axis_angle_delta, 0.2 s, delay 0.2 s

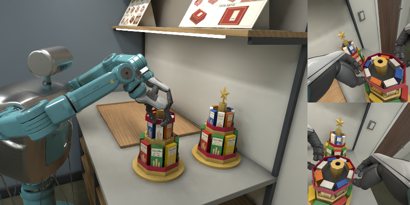R 678 -153 242, 5 32 -94, 99 -13 1, 15, tips 14 33 124, 21 63 125, 4 63 125. L 671 -19 241, 8 -35 -93, -97 -23 0, 18, tips 15 -30 124, 21 -63 125, 4 -63 125. Base. Camera 772 -906 568, -14 94 -32, 99 16 3

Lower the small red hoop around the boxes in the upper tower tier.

right position: 0.0 0.1 -0.2; rotation: 0.99 0.08 0.09 0.6; gripper: 1.6; thumb: 0.1 -0.1 0.1; index: 0.0 -0.1 0.0; middle: 0.0 -0.1 0.0
left position: -0.1 0.0 -0.1; rotation: 0.99 0.16 -0.07 0.8; gripper: 1.8; thumb: 0.3 0.0 0.0; index: 0.0 0.0 0.0; middle: 0.0 -0.1 0.0
base: 0.0 0.0 0.0
